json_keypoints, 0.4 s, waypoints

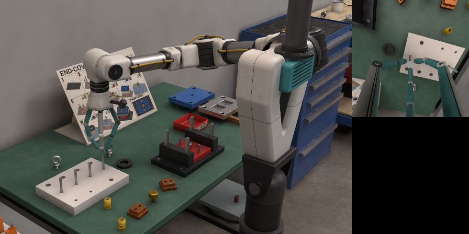R 578 34 966, 0 0 -100, 27 96 0, 23, tips 0 -18 200, 16 9 200, -15 9 200. Base. Camera -454 1026 1735, 54 -73 -42, -80 -60 3
{"arm": {"points": [577.4, 34.6, 1086.0, 571.9, 13.3, 966.1, 583.7, 55.0, 965.9], "thumb": [0.0, -18.1, 199.7], "index": [15.9, 9.0, 199.5], "middle": [-15.5, 8.9, 199.6]}, "base": [0.0, 0.0, 0.000]}

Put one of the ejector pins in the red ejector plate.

{"arm": {"points": [576.0, 34.5, 1029.4, 570.5, 12.9, 909.5, 582.4, 55.2, 909.4], "thumb": [0.0, -18.8, 199.3], "index": [16.2, 9.1, 199.6], "middle": [-15.6, 8.7, 199.5]}, "base": [0.0, 0.1, 0.000]}
